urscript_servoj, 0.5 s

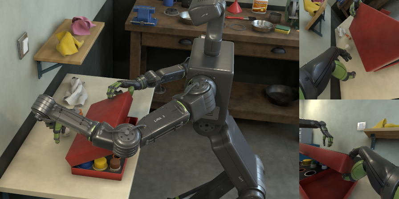R joints 8 48 -38 126 -154 9 -135, 407 -47 967, 30 78 -55, 71 20 67, 58, tips 15 10 124, 23 83 125, 6 83 125, -10 40 66, -21 39 60. L joints 72 48 -56 66 104 -90 -66, 544 303 1009, 0 0 -100, -14 99 0, 45, tips 15 -17 125, 24 -76 125, 6 -77 125, -10 -40 66, -21 -39 60. Torso joints 441. Base. Camera 37 1476 1965, 12 -84 -53, -98 -17 5
servoj([0.1336, 0.8358, -0.6592, 2.1938, -2.6883, 0.1484, -2.3542]) # right
rq_move(101) # right
set_thumb([0.015, 0.010, 0.124]) # right
set_index([0.023, 0.083, 0.125]) # right
set_middle([0.006, 0.083, 0.125]) # right
set_ring([-0.010, 0.040, 0.066]) # right
set_little([-0.021, 0.039, 0.060]) # right
servoj([1.2633, 0.8417, -0.9700, 1.1440, 1.8222, -1.5629, -1.1604]) # left
rq_move(136) # left
set_thumb([0.015, -0.017, 0.125]) # left
set_index([0.024, -0.076, 0.125]) # left
set_middle([0.006, -0.077, 0.125]) # left
set_ring([-0.010, -0.040, 0.066]) # left
set_little([-0.021, -0.039, 0.060]) # left
set_torso([0.441])
set_base([0.000, 0.000, 0.0000])

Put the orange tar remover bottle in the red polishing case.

servoj([0.1348, 0.8360, -0.6590, 2.1956, -2.6878, 0.1523, -2.3527]) # right
rq_move(107) # right
set_thumb([0.016, 0.012, 0.124]) # right
servoj([1.2659, 0.6773, -1.0330, 1.1952, 1.7662, -1.4462, -1.0247]) # left
rq_move(143) # left
set_thumb([0.015, -0.018, 0.124]) # left
set_middle([0.006, -0.076, 0.125]) # left
set_ring([-0.010, -0.040, 0.067]) # left
